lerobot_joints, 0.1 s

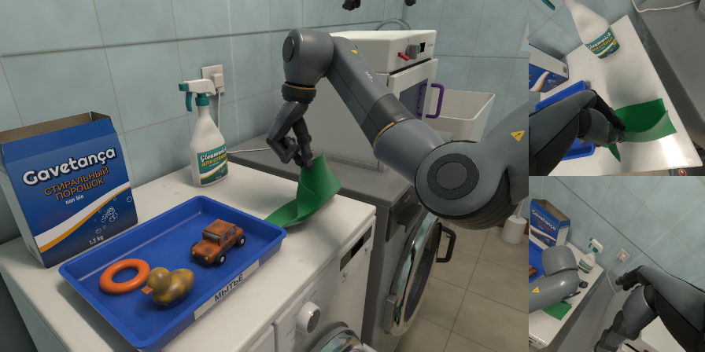R joints 99 46 -57 98 -107 98 -110, 501 35 417, 0 0 -100, 100 0 0, 96, tips 17 -13 122, 29 106 123, 6 107 125, -18 107 121. L joints 32 24 -21 97 27 -112 49, 563 193 118, -46 -10 -88, -83 -31 47, 0, tips 14 -38 125, 24 -52 125, 6 -45 64, -14 -43 56. Torso joints 723. Camera 212 734 396, 59 -69 -43, -77 -63 -4
{"right_j1.pos": 99.0, "right_j2.pos": 45.9, "right_j3.pos": -56.9, "right_j4.pos": 97.8, "right_j5.pos": -106.8, "right_j6.pos": 98.0, "right_j7.pos": -110.4, "right_grip.pos": 100, "right_thumb_x.pos": 16.8, "right_thumb_y.pos": -12.7, "right_thumb_z.pos": 121.9, "right_index_x.pos": 29.1, "right_index_y.pos": 106.0, "right_index_z.pos": 123.5, "right_middle_x.pos": 5.6, "right_middle_y.pos": 107.0, "right_middle_z.pos": 124.6, "right_ring_x.pos": -18.0, "right_ring_y.pos": 106.8, "right_ring_z.pos": 121.1, "left_j1.pos": 32.1, "left_j2.pos": 23.8, "left_j3.pos": -21.2, "left_j4.pos": 97.1, "left_j5.pos": 26.7, "left_j6.pos": -112.3, "left_j7.pos": 49.1, "left_grip.pos": 0, "left_thumb_x.pos": 14.4, "left_thumb_y.pos": -38.4, "left_thumb_z.pos": 125.0, "left_index_x.pos": 23.9, "left_index_y.pos": -51.8, "left_index_z.pos": 125.3, "left_middle_x.pos": 5.6, "left_middle_y.pos": -44.9, "left_middle_z.pos": 63.5, "left_ring_x.pos": -13.6, "left_ring_y.pos": -43.2, "left_ring_z.pos": 56.1, "t1.pos": 722.6}

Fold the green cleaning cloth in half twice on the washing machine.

{"right_j1.pos": 99.0, "right_j2.pos": 45.9, "right_j3.pos": -56.9, "right_j4.pos": 97.8, "right_j5.pos": -106.8, "right_j6.pos": 98.0, "right_j7.pos": -110.4, "right_grip.pos": 100, "right_thumb_x.pos": 16.8, "right_thumb_y.pos": -12.7, "right_thumb_z.pos": 121.9, "right_index_x.pos": 29.1, "right_index_y.pos": 105.9, "right_index_z.pos": 123.5, "right_middle_x.pos": 5.6, "right_middle_y.pos": 107.0, "right_middle_z.pos": 124.6, "right_ring_x.pos": -18.0, "right_ring_y.pos": 106.8, "right_ring_z.pos": 121.1, "left_j1.pos": 33.4, "left_j2.pos": 22.0, "left_j3.pos": -16.3, "left_j4.pos": 90.4, "left_j5.pos": 29.7, "left_j6.pos": -109.4, "left_j7.pos": 51.3, "left_grip.pos": 0, "left_thumb_x.pos": 17.6, "left_thumb_y.pos": -52.2, "left_thumb_z.pos": 121.3, "left_index_x.pos": 23.0, "left_index_y.pos": -39.1, "left_index_z.pos": 120.7, "left_middle_x.pos": 5.6, "left_middle_y.pos": -45.0, "left_middle_z.pos": 63.6, "left_ring_x.pos": -13.4, "left_ring_y.pos": -42.8, "left_ring_z.pos": 56.3, "t1.pos": 722.5}
